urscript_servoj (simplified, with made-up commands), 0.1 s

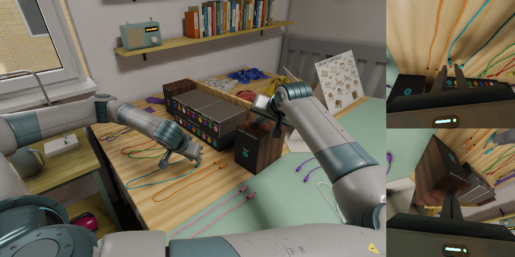R joints 75 51 -63 97 79 -59 33, 764 -237 197, 56 47 -68, -29 88 37, 2. L joints 78 9 -91 108 44 -99 101, 615 -49 48, 57 5 -82, -8 100 0, 24. Torso joints 667. Base. Camera 89 -425 595, 69 49 -53, 55 -83 -7
right: servoj([1.3009, 0.8862, -1.1020, 1.6875, 1.3855, -1.0240, 0.5830])
right: rq_move(251)
left: servoj([1.3587, 0.1651, -1.5855, 1.8916, 0.7606, -1.7213, 1.7567])
left: rq_move(208)
set_torso([0.667])
set_base([0.000, 0.000, 0.0000])

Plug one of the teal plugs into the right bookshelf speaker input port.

right: servoj([1.2898, 0.8711, -1.1171, 1.6637, 1.3917, -1.0339, 0.5755])
right: rq_move(241)
left: servoj([1.3302, 0.1657, -1.6042, 1.8586, 0.7268, -1.6856, 1.7442])
set_torso([0.666])
set_base([0.000, 0.000, -0.0003])
